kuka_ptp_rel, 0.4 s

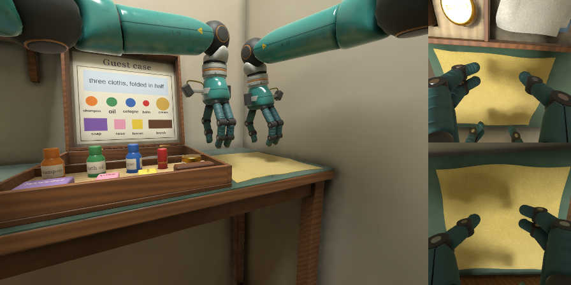R joints 124 38 -78 47 -93 95 10, 690 -143 66, 7 -14 -99, -90 -44 0, 57, tips 0 -38 146, 12 37 147, -12 37 146. L joints 121 30 -66 59 -94 98 81, 622 -5 71, 4 -2 -100, 90 44 3, 57, tips 0 38 146, 12 -37 146, -12 -37 146. Torso joints 333. Base. Head 0 7. Camera 181 0 115, 99 0 -12, 0 -100 0

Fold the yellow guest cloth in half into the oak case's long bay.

R: PTP_REL {A1 -1.82, A2 -1.76, A3 -1.07, A4 -5.88, A5 -0.54, A6 -0.65, A7 -4.72}
R: GRIP(57.5)
L: PTP_REL {A1 -1.35, A2 -5.02, A3 -0.38, A4 -8.44, A5 0.34, A6 -2.45, A7 -4.12}
L: GRIP(57.7)
